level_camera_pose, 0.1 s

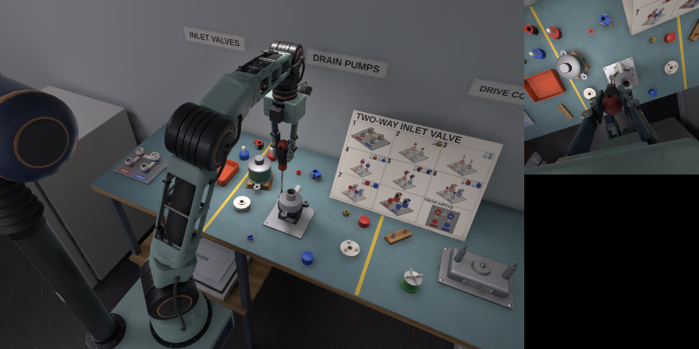R 48 625 779, 0 100 0, 84 0 -54, 31. Base. Camera 868, -1 68 74, 100 2 0
R512656445500600500584500446031 B500500500

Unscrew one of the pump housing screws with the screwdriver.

R512655445500600500580500440000
